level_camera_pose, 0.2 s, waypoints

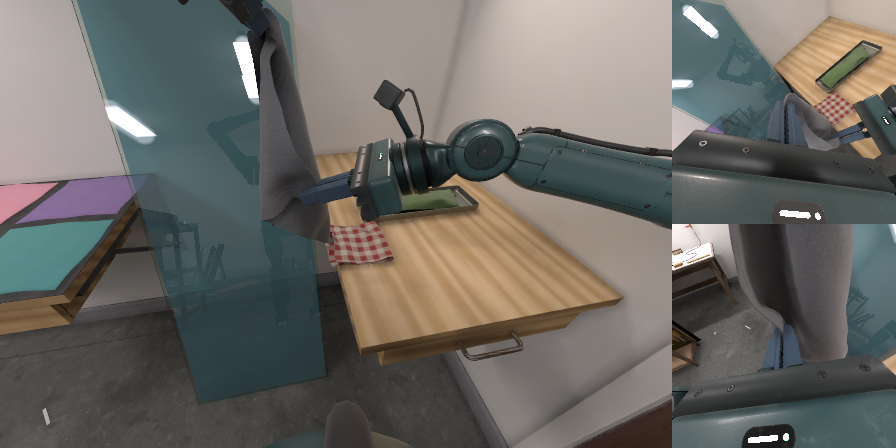R -35 190 311, -91 37 16, 16 -4 99, 2. L -85 -3 341, 10 53 84, 70 56 -44, 3. Base. Head 2 38. Camera 1257, 0 61 79, 100 0 0
R491548328409537516516496599002 L479499335510553584570556456003 B500500500 E500500

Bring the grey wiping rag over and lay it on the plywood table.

R498546330412545515515495599003 L478502334518553583571551452003
